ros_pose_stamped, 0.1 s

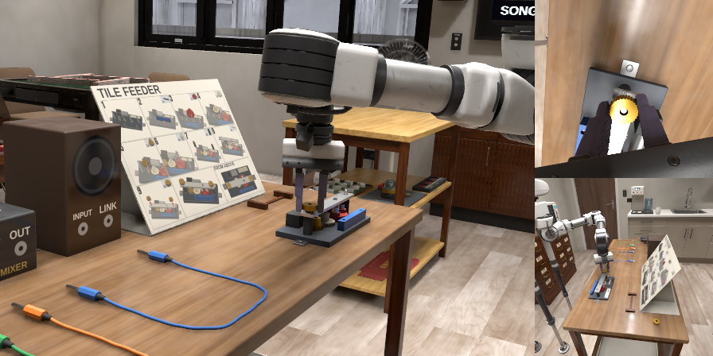R 608 -133 69, -1 1 -100, 94 34 0, 31. Base. Camera 275 961 373, 35 -91 -22, -93 -37 5
pose: {position: {x: 0.6080, y: -0.1334, z: 0.0689}, orientation: {x: -0.577, y: -0.817, z: 0.000, w: 0.004}}
gripper: {position: 0.0305}
base: {forward: 0.0000, left: 0.0000, turn_left: 0.000}

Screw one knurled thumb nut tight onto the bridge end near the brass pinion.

pose: {position: {x: 0.6079, y: -0.1335, z: 0.0689}, orientation: {x: -0.577, y: -0.817, z: 0.000, w: 0.004}}
gripper: {position: 0.0417}
